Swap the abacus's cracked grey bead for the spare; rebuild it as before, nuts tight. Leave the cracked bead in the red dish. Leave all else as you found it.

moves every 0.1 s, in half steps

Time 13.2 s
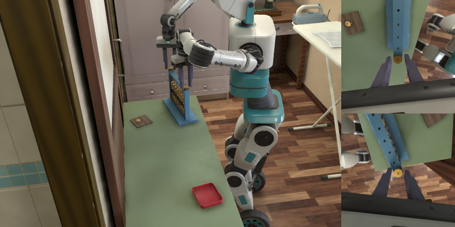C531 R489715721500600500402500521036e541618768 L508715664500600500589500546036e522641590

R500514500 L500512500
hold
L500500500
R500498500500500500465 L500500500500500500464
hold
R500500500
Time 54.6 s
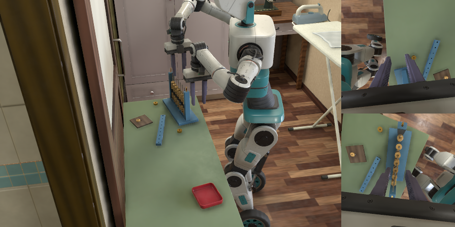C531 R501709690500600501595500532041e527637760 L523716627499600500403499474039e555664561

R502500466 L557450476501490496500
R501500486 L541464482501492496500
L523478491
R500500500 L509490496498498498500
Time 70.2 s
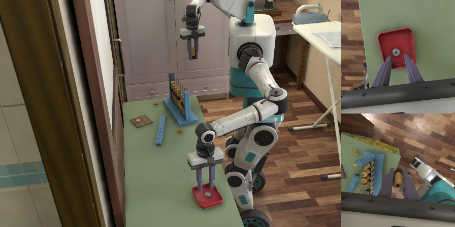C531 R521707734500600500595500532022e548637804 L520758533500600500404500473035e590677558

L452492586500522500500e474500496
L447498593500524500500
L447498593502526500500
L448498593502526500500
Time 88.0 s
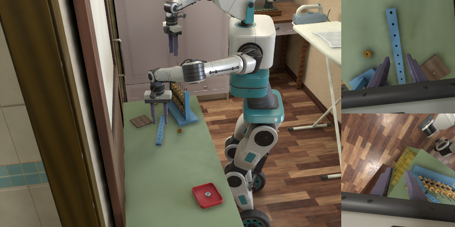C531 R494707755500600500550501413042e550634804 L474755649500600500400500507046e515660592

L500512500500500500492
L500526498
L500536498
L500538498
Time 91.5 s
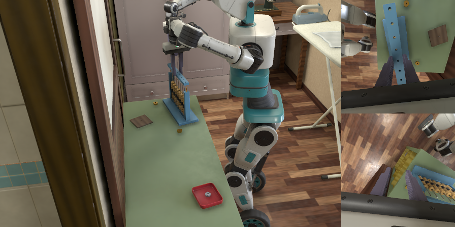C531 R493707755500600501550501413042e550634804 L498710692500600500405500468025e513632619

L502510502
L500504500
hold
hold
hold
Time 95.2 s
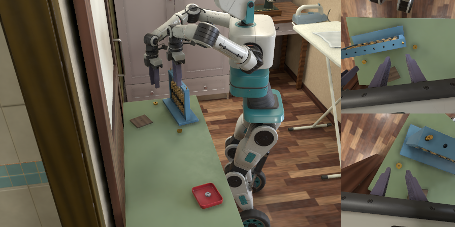C531 R466740716500600501550500413042e522652763 L498709664500600501535501406042e528624599

R494588492e489548485 L499498451498416500500e516520456
R495578493 L497502448498414500500e514528456
R495554495 L497508448498414500500e512534454
R497532495 L499520449500420500500e512536454
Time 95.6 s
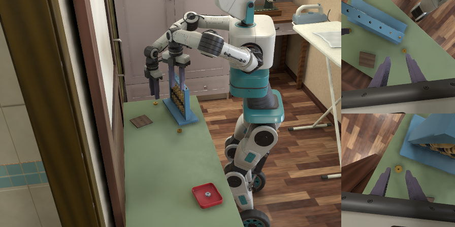C531 R465754715500600501550500413042e520662760 L497710653500600500585501447042e531630588

R498514498 L500550455500438500500e503548460
L500580463498458500500e492554470
L499596475498478500500e484560478
L499598485500494500500e483558486
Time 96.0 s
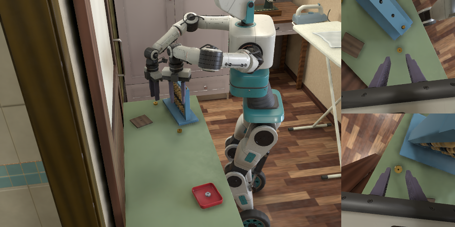C531 R465756714500600501550501413042e520663759 L497728646500600500596500472042e530642581

L499598487e484560488
L499598487e486554491
L501590488e487556493
L500578490e488550497
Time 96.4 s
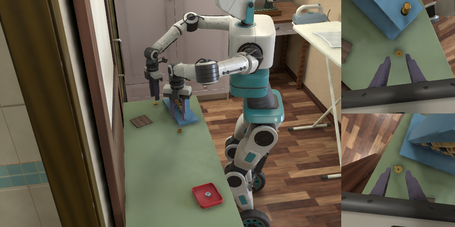C531 R465755714500600501550501413042e520663759 L497749643500600500596500472042e527654579

L500558492
L499534494
L500514498
L500504500
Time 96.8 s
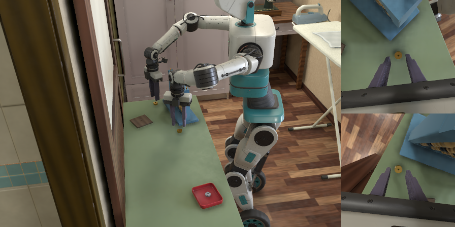C531 R465756714500600501550501413042e520663759 L497756642500600500596500471042e526659579

hold
hold
R500508500498500500493 L500506500500500500492
R500516500 L500516500e498516500
R500524500500500500500 L500524500e498526498
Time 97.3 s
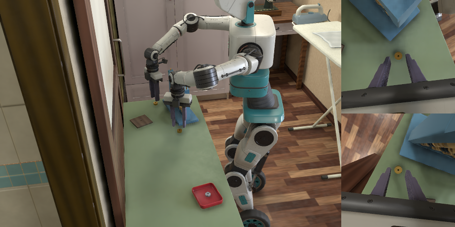C531 R465757714500600500550500413035e520664759 L497757642500600500596500471042e525661579

R500530498 L500528500
R500528500 L500528500
R500524502 L502524500
R500522500 L500520500
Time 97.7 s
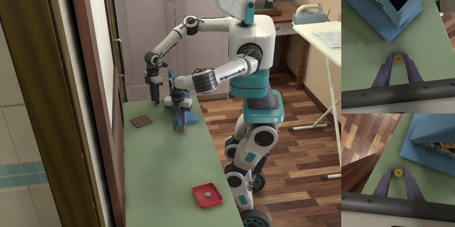C531 R465763714500600500550500413035e519668758 L497763642500600500596500471034e524664580

R500518498 L500516500
L500510500
R500502500
hold
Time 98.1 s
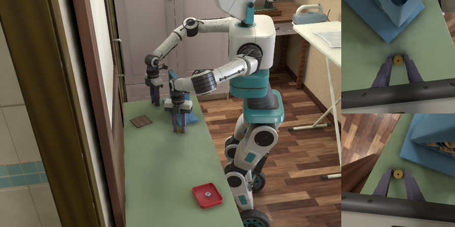C531 R465766714500600500550500413035e519670758 L497766642500600500596500471034e524665580

R500500500500500500465 L500500500500500500466
hold
hold
hold
hold
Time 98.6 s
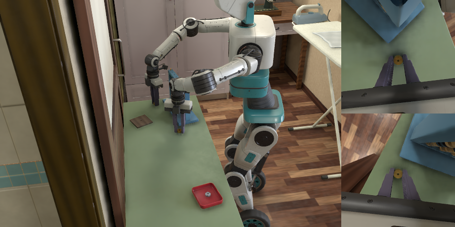C531 R465766714500600500550500413022e519670758 L497766642500600500596500471024e524665580

hold
hold
hold
R500488500 L500488500
R502472500 L500474500
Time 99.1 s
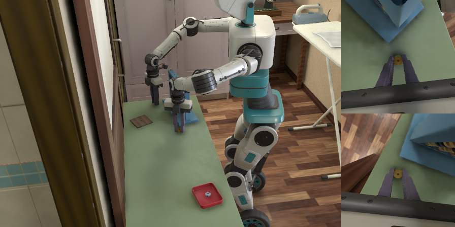C531 R465764714500600500550500413022e519669758 L497764642500600500596500471023e524665580

R504450501 L500454500
R504430501 L500436500500504500500
R507412504 L500420500500506500500
R512400503 L500408500500508500500e516466493
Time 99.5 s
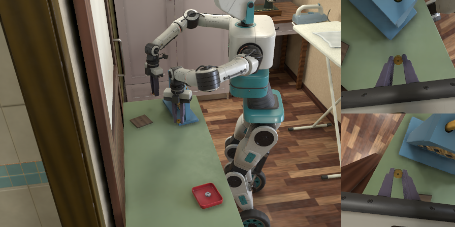C531 R466747715499600500550500413022e520660761 L497748642499600500595501468023e528661577

R512398503 L500404500500510498500e515460495
R512398503500498498500 L500404500498510498500
R513400505500492498500 L500404500498510500500
R515402505500480498500 L500404500500510500500
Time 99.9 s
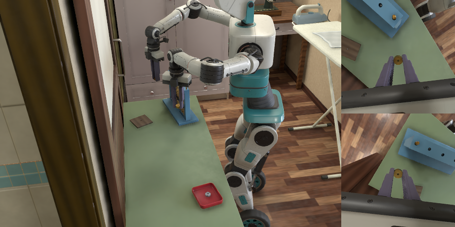C531 R469724715500600500554500416022e524647765 L497727642500600500592500461023e531653576

R521408505500456500500 L503404507500510500500
R523420507500434500500e517462516 L509410516500510500500
R521444509500420498500e513476513 L521432542500512498500
R519468506500416498500 L531456564498512498500
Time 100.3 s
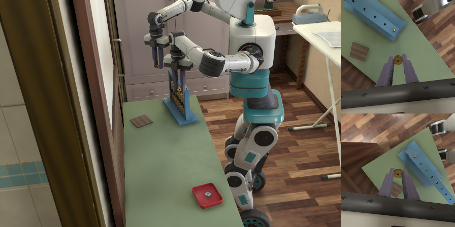C531 R474709717500600500589500454022e527639769 L501709649500600500588500453023e531646578

R518484504500414500500 L535480573498512500500e469460548
R517494506500414500500 L535496571500510500500
R518498504500414500500 L529508554502506498500
R516500503500414500500 L517514535
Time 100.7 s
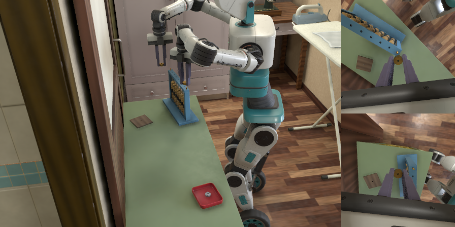C531 R478707718499600500598501519022e528640773 L508709662500600499585499448023e524639589

R516502503500414498500 L508516518502502500500
R517502506500414498500 L503516507
R517500506500414500500e504504517
R516500503500414500500 L500504500
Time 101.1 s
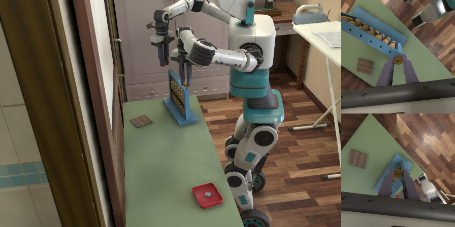C531 R481708719500600500566500575022e528642777 L508711664500600500585500447023e523639590

R516500503500414500500
R517502506500412500500
R517500506500412500500
R518500504500414498500
